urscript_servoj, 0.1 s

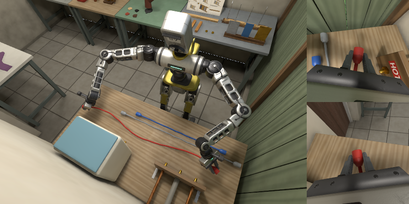R joints 94 67 -114 79 -126 68 -84, 499 -585 119, 23 -59 -78, -94 -35 -1, 29. L joints 70 50 -80 85 -142 90 -81, 555 414 119, 30 57 -76, 89 -46 0, 29. Torso joints 445. Base. Camera 807 225 1172, -44 -28 -86, -41 91 -8
servoj([1.6342, 1.1761, -1.9943, 1.3729, -2.2055, 1.1795, -1.4692]) # right
rq_move(188) # right
servoj([1.2284, 0.8771, -1.3900, 1.4779, -2.4764, 1.5633, -1.4143]) # left
rq_move(188) # left
set_torso([0.445])
set_base([0.000, 0.000, 0.0000])

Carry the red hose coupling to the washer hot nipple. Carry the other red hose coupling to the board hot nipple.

servoj([1.6742, 1.2193, -1.9801, 1.5184, -2.2418, 1.1814, -1.5361]) # right
rq_move(255) # right
servoj([1.2482, 0.9270, -1.3943, 1.5725, -2.4756, 1.5085, -1.5140]) # left
rq_move(212) # left
